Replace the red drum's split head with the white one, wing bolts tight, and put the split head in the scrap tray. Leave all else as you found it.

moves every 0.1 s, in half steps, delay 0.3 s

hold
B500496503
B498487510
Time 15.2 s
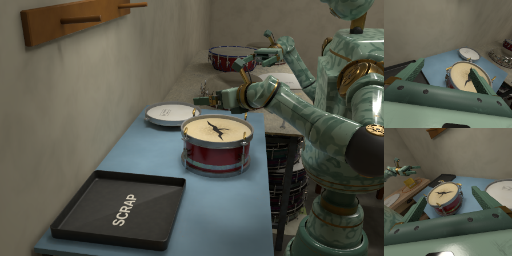C523 R562585622426520436437514577110e647628637 L516584504438530573577503564110e584573400

B497477517
B497472520
R502500505 L502498505 B497474519
B498483513
hold
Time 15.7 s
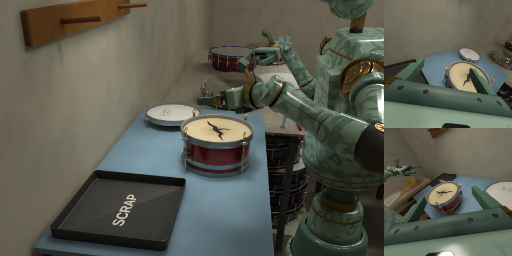C523 R561585625428521433435514574110e646628643 L519584506436530570574503567110e590573404

hold
hold
hold
hold
hold
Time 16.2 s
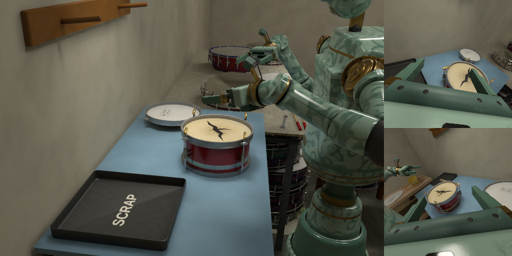C523 R560585628431521431432514572110e644628650 L522584508433530568572503569110e597573410

hold
hold
R500496496497498501500
R497490488495494502500
R495484478489492504500e489502499
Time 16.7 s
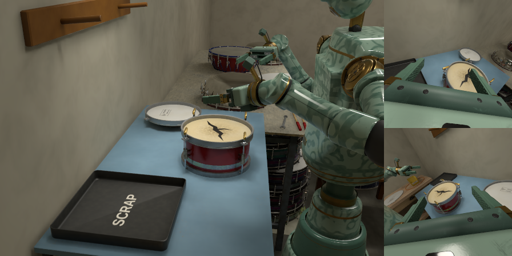C523 R560585629430521431433514572110e644628650 L522584508433530568572503569110e597573410

R492476470484488506500e487502499
R492468461477484507500e478502499
R492460456472480507500e472504498
R492452450468476507500e469504496
R492444446463474505500e465504495
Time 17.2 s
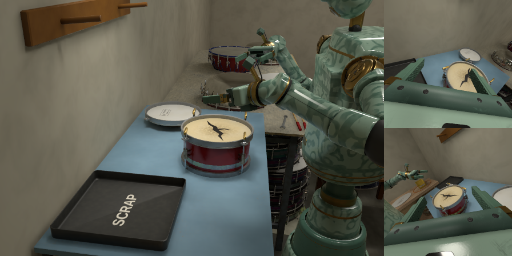C523 R558580623436511424426519565110e641628650 L522584508433530568572503569110e597573410

R496438443457470502500e459504494
R497430444452466500500e454504494
R496426447447464495500e451500493
R494424451444460487500e447498491
R490422456443456480500e443496489
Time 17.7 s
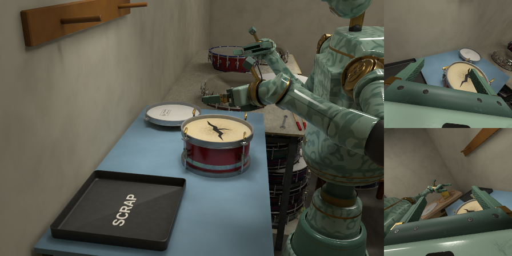C523 R556564607460477411412535531110e629628650 L522584509433530568572503569110e597573410

R482424458443454471500e441492490
R469432457443452462500e441490490
R457444454448450451500e439486489
R442458444454448441500e439482489
R430476432460448433500e439476489
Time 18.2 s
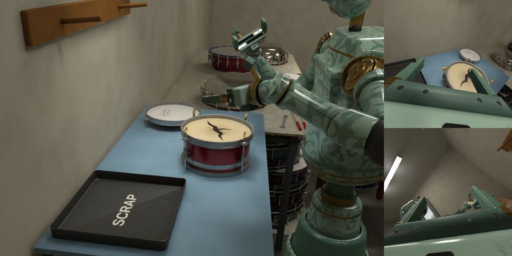C523 R553545595484441421419553477110e617627648 L522584509433530568572503569110e597573410

R419500414470448422500e441474490
R415526392480448414500e442468491
R425550377490450407500e443464494
R445564371499448402500
R473566373505446399500
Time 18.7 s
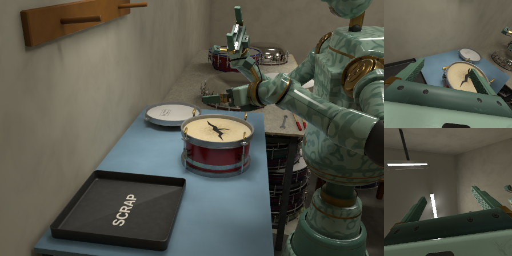C523 R532539573473427437492567426110e596620644 L522584508433530568572503569110e597573410

R501566384509448396500
R518572398516456399500
R523582418530470412500e457430511
R520590443546484429500e460426510
R517596468557492445500e461416513
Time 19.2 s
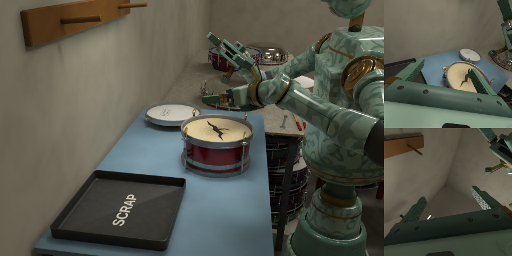C523 R526557540455466417577534445110e582606644 L522584508433530568572503569110e597573410

R517596492564496457500e465412513
R520590514567496465500e471412511
R527584532567496469500e477412507
R533576548566494471500e482416505
R538562562565492475500e488420503
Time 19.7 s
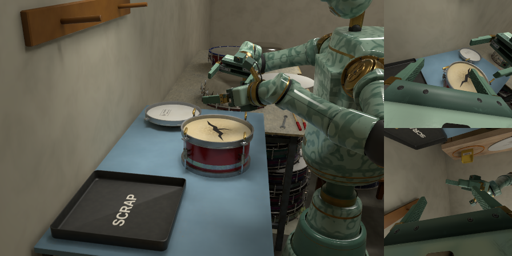C523 R529579533458526413591513460110e574591646 L522584508433530568572503569110e597573410

R538550570562492476500e492424503
R538536575558494479500e496428500
R539524578555492481500e499430497
R537514577550492482500e503436499
R534504573545492483500e503444497
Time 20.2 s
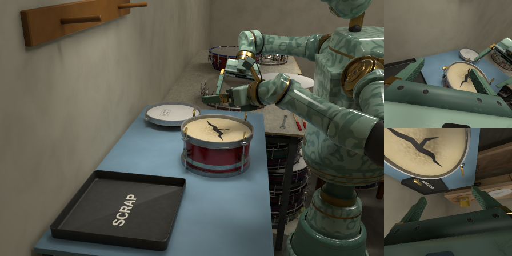C523 R538597548474578443595510472110e570570648 L522584508433530568572503569110e597573410

R531498567538492485500e505452498
R527492561534492485500e505458498
R524488553530492487500
R522488543525494489500
R519488535519494491500
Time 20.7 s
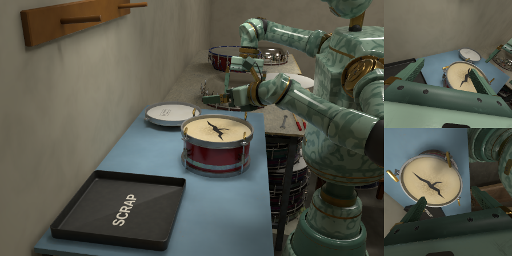C523 R548600568491597479598505481110e572554649 L522584508433530568572503569110e597573410

R513490528516496494500
R509492519511498496500
R506494511506498496500
hold
hold
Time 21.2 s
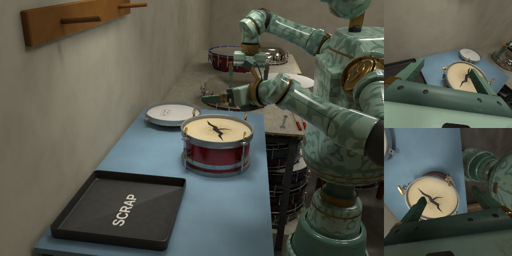C523 R552597578499600498599501487110e574545649 L522584508433530568572503569110e597573410

R500502500502500501495 L495502506502496490496
R502502501502500501485 L484504515505490476485
R500504500 L474508528509482456500
R500508500500500500489e497514503 L467512538514476442488
R500512500 L467516542513470433500
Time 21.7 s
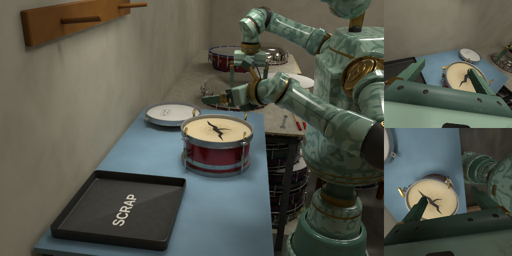C523 R553597579500600500599500487095e574544648 L521584509434533567571498571095e595575410

R502514501498500499489 L468520540511464433489
R502518501 L472522536511460434500
R503522499500500500491 L475524530508456435490
R503526499 L476528528504452438500
R502528501500500500496 L476532528503448442500
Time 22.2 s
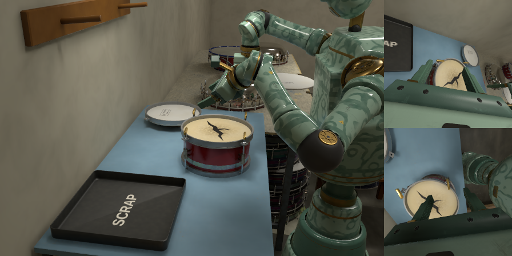C523 R553600579500600500599500487073e573547649 L511589521445563555530453583072e567585430

R502530501 L478534527502444444500
R502532501 L479536526498442446500
R503530499 L480538524494440451500
R503526499 L482540525492436455497
R502524501 L482544525489434457500
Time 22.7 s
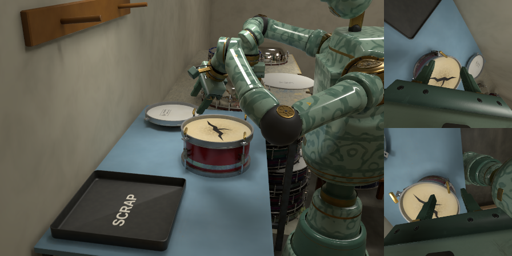C523 R553608579500600500599500487060e572551649 L506597528463585537467451581062e553579444

R500520500 L483548523485434460500
R500516500 L484548521483436466500
R500512500 L486544520483440470500
R502508501 L490534517486452478500
R503506499 L493522510491468487500
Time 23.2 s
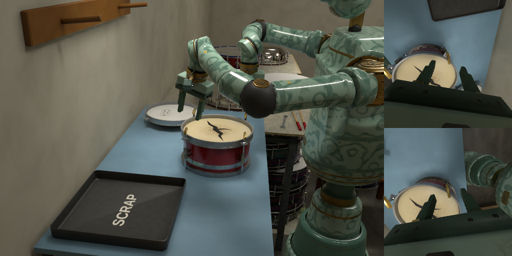C523 R553615579501600500599500487060e571557649 L500611535489599509410487541059e543569468

L497510503495486496500
L500502500498496499500
hold
hold
hold
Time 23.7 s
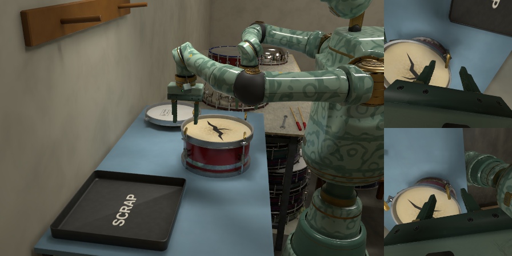C523 R553617579500600500599500487060e571558649 L498616537500600500401500516059e541567479

hold
R502498501
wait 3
R498504495 L503508497502496501500
R498510490499502502500 L504518495502490501500
R498522490 L503528495500492500500
